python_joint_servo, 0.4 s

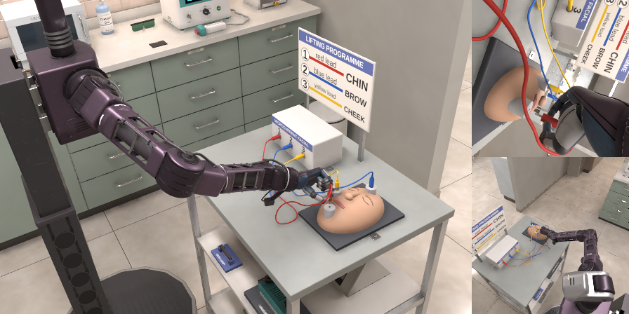R joints 42 71 -71 86 -20 -34 37, 548 -500 109, 45 -79 -42, 87 49 0, 3, tips 15 26 90, 15 46 93, 6 38 53, -8 36 47, -18 35 43. Torso joints 733. Base. Camera -94 -1254 938, 36 74 -57, 87 -48 -8
arm.servo_j([0.725, 1.237, -1.239, 1.496, -0.351, -0.602, 0.642])
arm.gripper.move(0.003)
arm.move_thumb(0.015, 0.026, 0.090)
arm.move_index(0.015, 0.046, 0.093)
arm.move_middle(0.006, 0.038, 0.053)
arm.move_ring(-0.008, 0.036, 0.047)
arm.move_little(-0.018, 0.035, 0.043)
torso.move(0.733)
base.move(0.000, 0.000, 0.000)

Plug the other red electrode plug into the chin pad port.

arm.servo_j([0.703, 1.214, -1.231, 1.472, -0.395, -0.607, 0.668])
arm.gripper.move(0.000)
arm.move_thumb(0.016, 0.036, 0.087)
arm.move_index(0.018, 0.036, 0.087)
